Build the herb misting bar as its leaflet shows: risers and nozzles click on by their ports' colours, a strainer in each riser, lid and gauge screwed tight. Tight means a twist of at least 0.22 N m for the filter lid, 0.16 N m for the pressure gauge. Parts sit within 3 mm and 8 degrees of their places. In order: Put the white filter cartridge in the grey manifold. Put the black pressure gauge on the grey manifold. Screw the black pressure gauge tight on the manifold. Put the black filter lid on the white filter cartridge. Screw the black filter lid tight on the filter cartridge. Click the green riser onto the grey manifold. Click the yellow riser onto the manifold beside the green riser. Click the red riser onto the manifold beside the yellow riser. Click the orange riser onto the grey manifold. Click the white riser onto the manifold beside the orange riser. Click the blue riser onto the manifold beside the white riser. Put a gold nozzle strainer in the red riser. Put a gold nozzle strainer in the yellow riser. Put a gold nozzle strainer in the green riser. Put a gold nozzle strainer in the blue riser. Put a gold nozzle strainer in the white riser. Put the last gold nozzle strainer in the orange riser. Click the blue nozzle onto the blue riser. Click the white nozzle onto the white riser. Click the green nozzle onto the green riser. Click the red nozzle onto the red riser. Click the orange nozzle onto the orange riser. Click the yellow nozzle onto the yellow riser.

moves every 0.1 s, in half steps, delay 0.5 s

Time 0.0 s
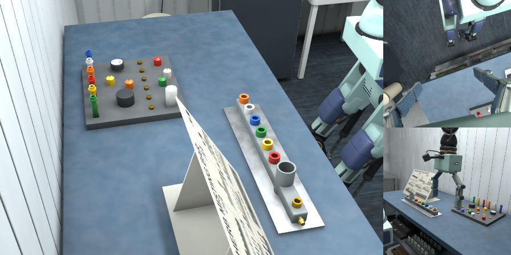C538 R581640633501600499510499400138e651542587

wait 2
Re505500507
hold
Re507500513
hold
Re509502513
Re510502517
hold
R500502500e507502513
hold
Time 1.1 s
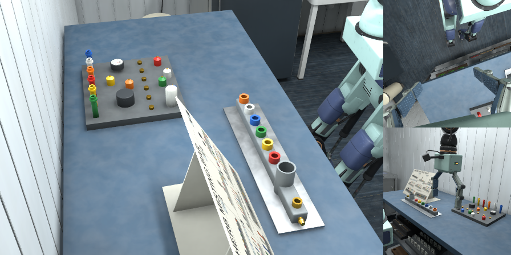C538 R581640633501600500510499401138e652542589

R500500500
hold
hold
hold
B506501505
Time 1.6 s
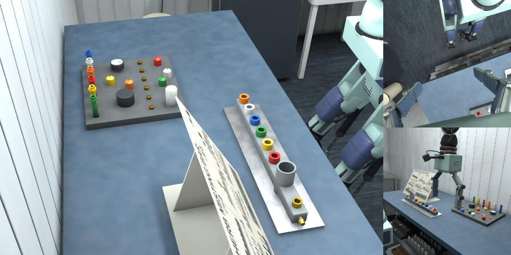C538 R581640633501600500510500401138e654542593

B519504517
B532507529
B537509533
B531507527
B517504514
hold
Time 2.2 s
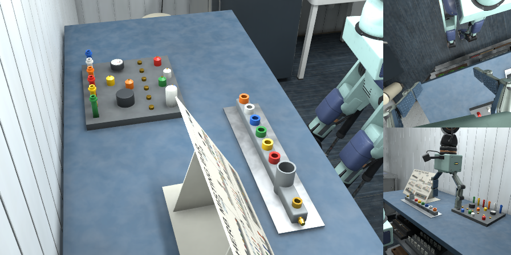C538 R577640630500600500512500401138e651542592

hold
hold
hold
hold
R482504486500500502500
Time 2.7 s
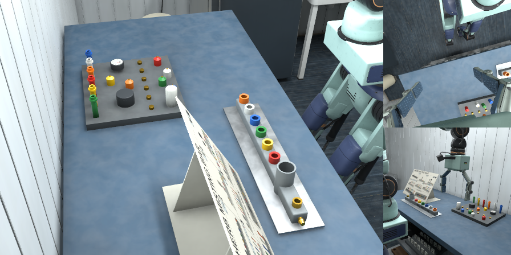C538 R561640619501600500520500402138e638542587

R461510472499500506500
R439514455498500508500
R425518444498502510500
R417520437498502512500
R413520436497502514500
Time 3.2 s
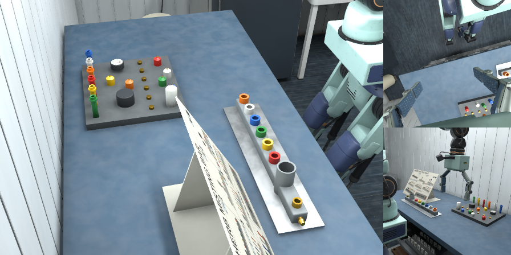C538 R561640620501600500519500402138e637542587

R413520436497500514500
R413520436497500514500
R411520433497500514500
R411518433497502514500
R413518436497502514500
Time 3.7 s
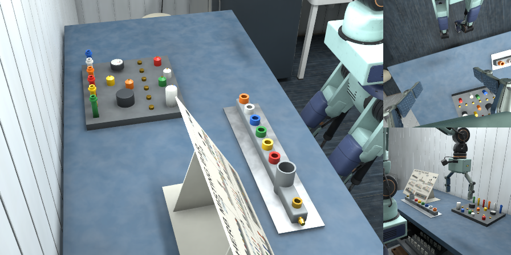C538 R543645605493600498518500402138e625542582

R413520436499500514500
R411520435499500516500
R411520433497502516500
R413518436497502514500
R413518436497500514500
